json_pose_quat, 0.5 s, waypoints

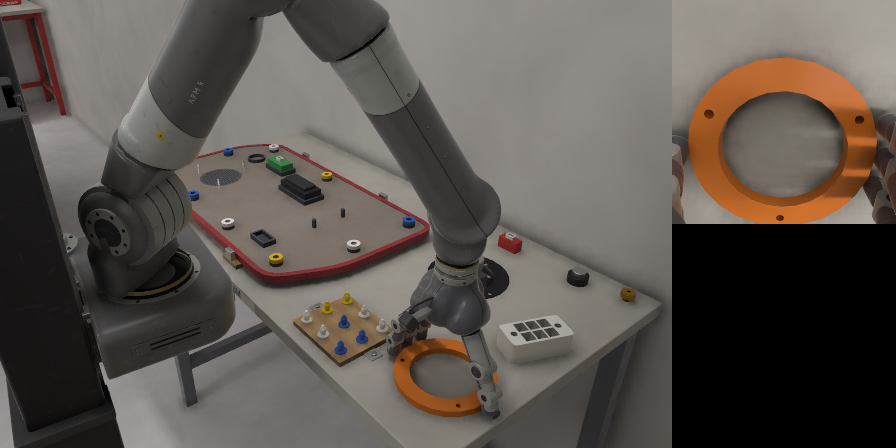R 426 -252 882, 0 1 -100, -10 100 1, 152, tips 0 -93 175, 30 86 178, 0 89 177, -30 86 178. Base. Camera -54 -757 1516, 43 76 -48, 86 -51 -2
{"arm": {"position": [0.426, -0.252, 0.882], "rotation": [0.001, 0.049, -0.999, -0.007], "gripper": 0.152, "thumb": [0.000, -0.093, 0.175], "index": [0.030, 0.086, 0.178], "middle": [0.000, 0.089, 0.177], "ring": [-0.030, 0.086, 0.178]}, "base": [0.000, 0.000, 0.000]}

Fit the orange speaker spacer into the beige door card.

{"arm": {"rotation": [-0.001, 0.046, -0.999, -0.005], "gripper": 0.144, "thumb": [0.000, -0.080, 0.181], "index": [0.030, 0.078, 0.180], "middle": [0.000, 0.084, 0.181], "ring": [-0.030, 0.077, 0.180]}, "base": [0.000, 0.000, -0.001]}
